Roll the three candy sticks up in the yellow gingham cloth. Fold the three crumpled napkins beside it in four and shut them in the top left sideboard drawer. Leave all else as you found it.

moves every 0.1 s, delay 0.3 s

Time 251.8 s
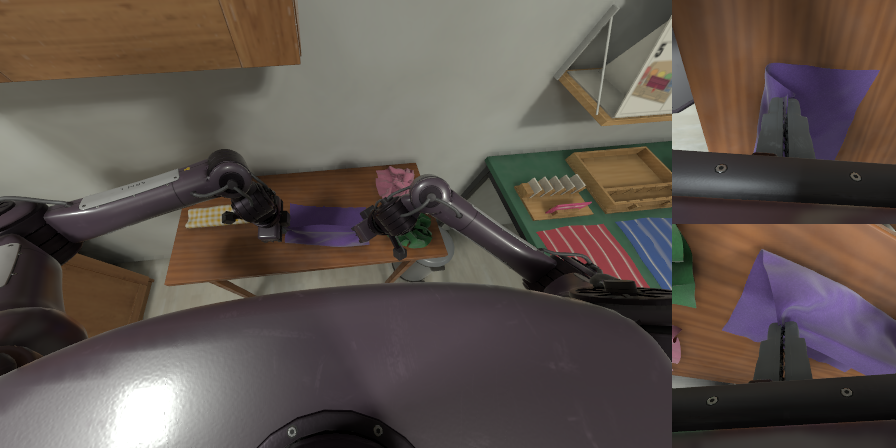C563 R518653326478593531417499444001e600601272 L460652324505598517497483599002e391571282 E494563

R502507521496513499500e487493524 L502507525494503501500e526487521
R502512521496513499500e488491523 L502512525493503500500e527497517
R501515521496513499500e488489522 L502516523493503500500
R501516519496514499500e487490520 L501519520493503500500
R501516515496513499500e486491518 L501519517493502500500
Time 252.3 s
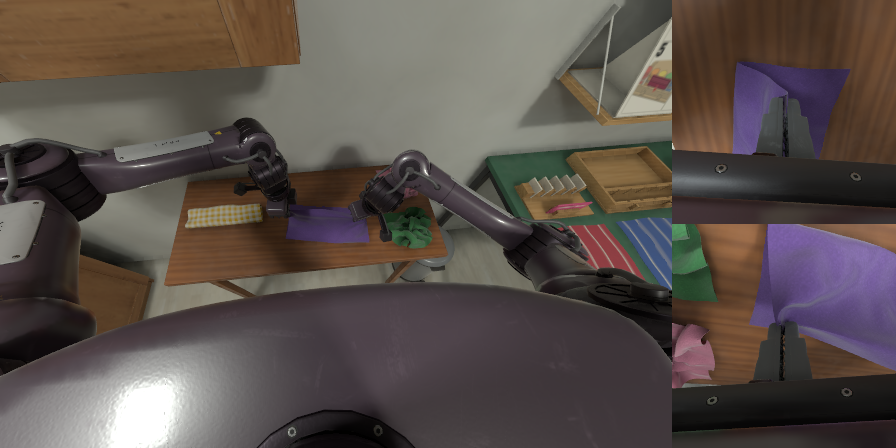C563 R520656340490595529405499469001e592596289 L461654340500600505502495600002e407561297 E494563

R502515512497511499500e486496513 L501517513494501501500
R501513510497509500500 L501514510496501501500
R501511508497508500500 L501513508496500500500
R500510507497507500500 L500513507496500500500
R500510505497507500500 L500512506496500500500
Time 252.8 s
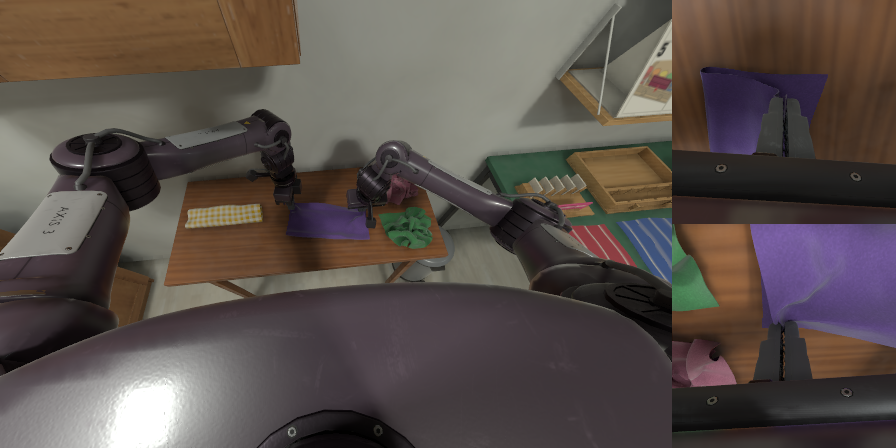C563 R520664348498597523400500490001e587593295 L462664350499600492505508600002e421564302 E494563

R501509503498507500500 L500511503496500500500
R501506501499504500500 L500506500
hold
hold
hold
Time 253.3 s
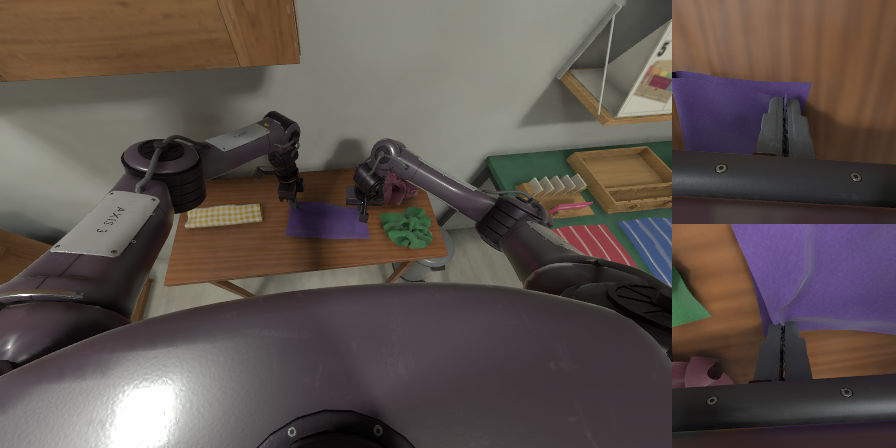C563 R521671352501598517400500506001e581594297 L462671354499599483506517598002e438570304 E494563

L500499498
hold
hold
R499498500
hold
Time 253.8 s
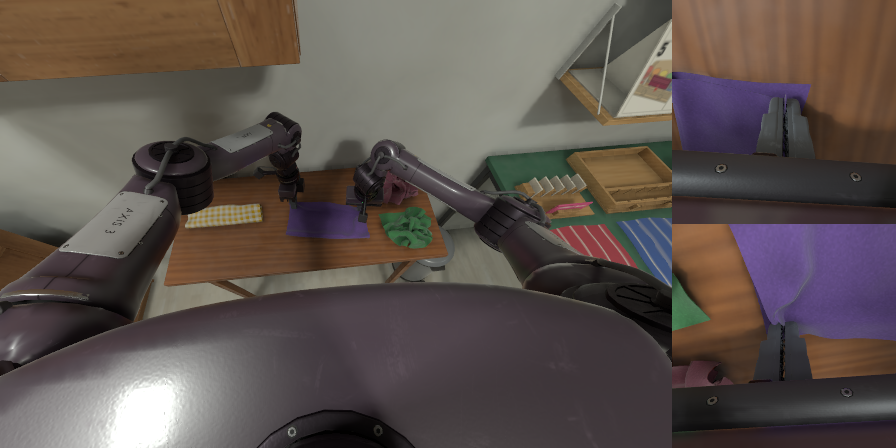C563 R521671352501599517400500506001e581595297 L462671355499599483506517598002e438570304 E494563

hold
hold
hold
R500500498 L499499496
R500500497500501500514 L499499495500500500514
L499499495
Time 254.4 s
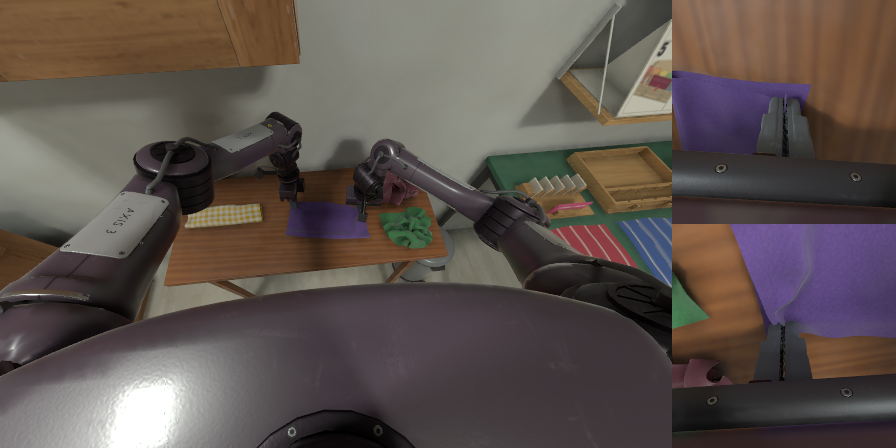C563 R521671353500599517400500505001e581594297 L462671354499599483506517598002e438570304 E494563

hold
hold
hold
hold
hold
